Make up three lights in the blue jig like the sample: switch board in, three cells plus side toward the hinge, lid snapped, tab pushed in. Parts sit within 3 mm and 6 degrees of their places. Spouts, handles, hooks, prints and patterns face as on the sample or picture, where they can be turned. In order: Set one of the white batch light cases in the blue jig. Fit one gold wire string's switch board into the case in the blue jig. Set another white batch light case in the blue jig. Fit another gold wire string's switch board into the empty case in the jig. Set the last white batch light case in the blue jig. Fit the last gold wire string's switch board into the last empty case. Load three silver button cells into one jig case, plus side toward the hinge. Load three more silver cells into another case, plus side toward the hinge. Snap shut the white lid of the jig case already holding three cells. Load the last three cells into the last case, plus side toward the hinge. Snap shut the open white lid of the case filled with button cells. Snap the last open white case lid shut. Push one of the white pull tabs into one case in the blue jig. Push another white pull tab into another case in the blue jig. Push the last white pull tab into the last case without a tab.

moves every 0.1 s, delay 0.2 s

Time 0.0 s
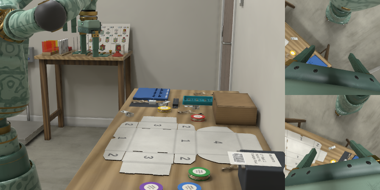C514 R448550592500600500451500587110e430511525 L416533664500600501451500587110e375474722

hold
B501498499
B503491495
R500500499 L500500499 B506482490
B510473485
B513464480
B515456476
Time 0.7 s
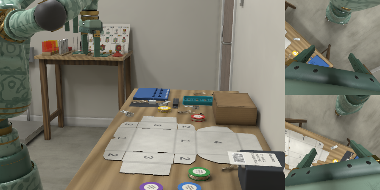C514 R452550585500600500453500588110e433511517 L422533657501600500453500588110e383474716

B516450472
R500500499 B518444469
B520439467
B521436465
B522434464
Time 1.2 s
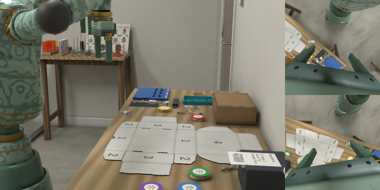C514 R468550553500600500463500593110e441511488 L446533628500600500462500593110e413474691

L499499500 B522433463
B522434463
B521436464
B520439467
B518444469
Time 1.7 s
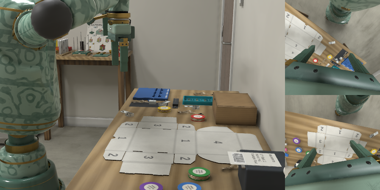C514 R484550510500600500476500597110e448511449 L472533587500600501475500597110e447474654

B517449472
B515456476
B512464480
B509472484
B507481489
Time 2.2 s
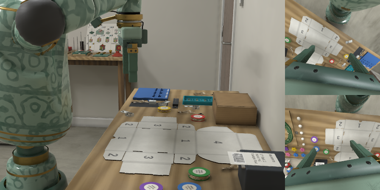C514 R491550477500600500485500599110e449511421 L487533555500600501485499599110e468474625

B504490495
hold
hold
hold
hold
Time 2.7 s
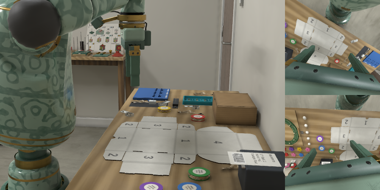C514 R492550471500600500487500599110e449511415 L489533549500600500487500599110e473474619

hold
hold
hold
hold
R501500500
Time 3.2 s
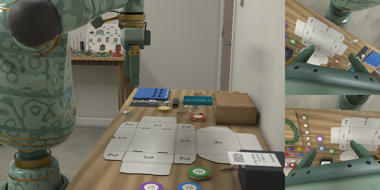C514 R492550471500600500487500599110e450511415 L489533549500600500487500599110e473474619

R503500500500501499500
R505501501500501497500
R508501502500501496500
R511502502500502495500
R514502502500503493500
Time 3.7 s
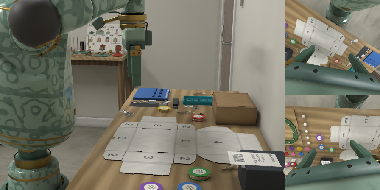C514 R494551471503600500488500599110e450511415 L489533549500600500487500599110e473474619

R518502502500502491500
R521501503500502490500
R524501504500502489500
R528500505500501487500
R531499505501500484500
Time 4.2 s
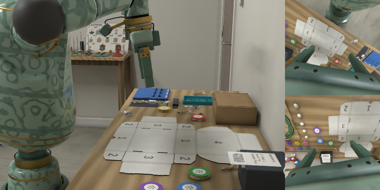C514 R504552472518598499493502600110e452510416 L489533549500600500487500599110e473474619

R533497506501499483500
R535494508501498481500e505497503
R538491511500496480500e506494503
R539488513500494478500e506496503
R539486516500492477500
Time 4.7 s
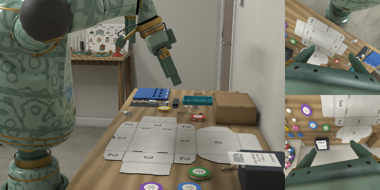C514 R523550476547588501491504600110e455508417 L489533549501600500487500599110e473474619

R538482519500489476500
R535479524499486475500
R531476529498483474500
R526475534497480474500e508499504
R519474538496478474500e508499504
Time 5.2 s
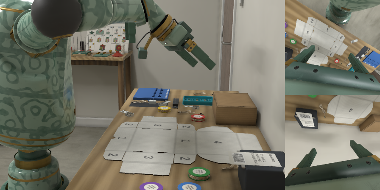C514 R542541487578561513474513596110e460508420 L489533549501600500487500599110e473474619

R511475543495476474500e509501504
R503478548493473475500e511504505
R494482551492471475500e510504504
R485488552490469476500e510502505
R475493552489468477500e510503505
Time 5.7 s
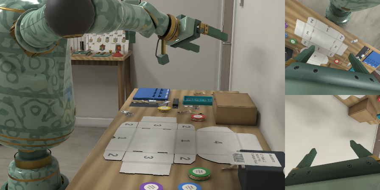C514 R548529510584526547447541574110e466508422 L489533549500600500487500599110e473474619

R467497552489466478500e511505505
R460502550488464479500e512504507
R454509545486463481500e512502507
R450519538484464483500
R449525529482464484500
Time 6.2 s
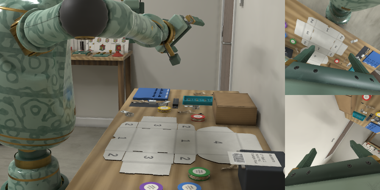C514 R530529537549514586439576523110e472508426 L489533549500600500487500599110e473474619

R451531519480465486500e513499509
R456537508477467487500e513502509
R463542498475470489500e512503510 Le500500500
R472543488474473490500e512501510 Le500499500
R479542481473476490500e512500510 Le500499500
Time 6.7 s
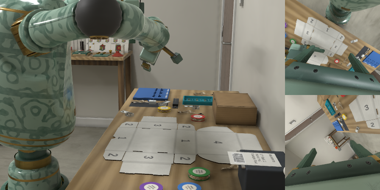C514 R507547545500543590465584460110e478509431 L489533549500600500487500599110e473474619

R488541476473480490500e511500511
R496537472473484491500e510501510
R502532470474487492500e510501510
R506527469475490492500e509501509
R509522470476492492500e508499508
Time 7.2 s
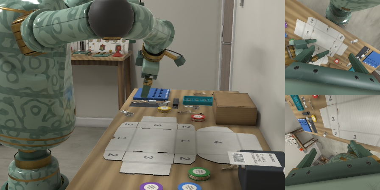C514 R502567532484581556499557418110e484510436 L489533549500600500487500599110e473474619

R512517471478495492500e508499510
R513512473481496493500e507500509
R513509476483498494500e506503506
R513506479485499494500e506500508
R511504482486500495500e505501505
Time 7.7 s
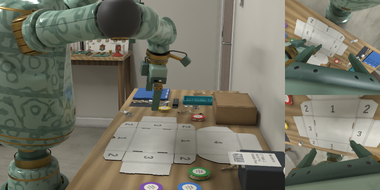C514 R508576517492597521513522403110e487510440 L489533549500600500487500599110e473474619

R509501485489500495500e504501505
R507501489491501496500e504501505
R506500491493501497500e503500504
R504500494496500498500
R501500497498500499500
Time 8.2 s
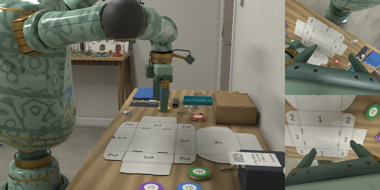C514 R513578510499600502513502401110e489511442 L489533549500600500487500599110e473474619

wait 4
R499499500
hold
hold
R500499500 L499500501
R504500497500499500500 L499504503500502500500
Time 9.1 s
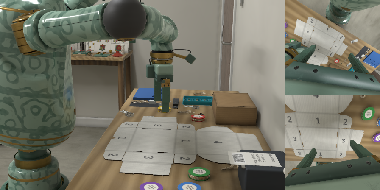C514 R513578509500600500513500401110e489511442 L489533549500600500487500599110e473474619

R510503493500498500460 L499509508500505500460
R523507486500497500460 L499521519500510500460
R535510479500495500460 L499532528500515500460
R542512474500494500460 L499539534500518500462
R545513472500493500469 L499541536500520500500
